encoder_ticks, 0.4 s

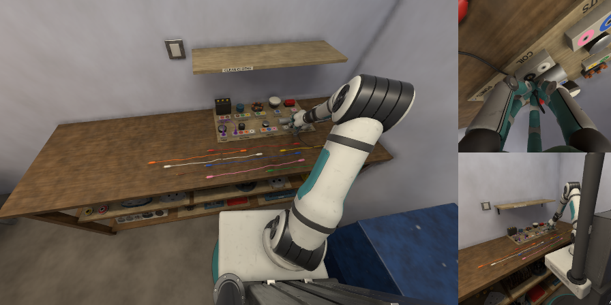R joints 27 33 102 58 22 -82, 692 -230 68, 60 5 -80, 80 7 60, 6, tips 0 -12 143, 11 -3 148, 7 9 146, -7 9 146, -10 -4 148. Torso joints 587. Base. Camera 14 184 724, 58 -2 -81, -3 -100 0
2354,2425,3209,2708,2299,1113,6,0,-12,143,11,-3,148,7,9,146,-7,9,146,-10,-4,148,587,0,0,2048

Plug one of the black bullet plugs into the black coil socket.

2352,2438,3203,2718,2294,1103,19,0,13,123,-32,7,106,-10,-18,121,10,-17,122,34,5,106,587,0,0,2048
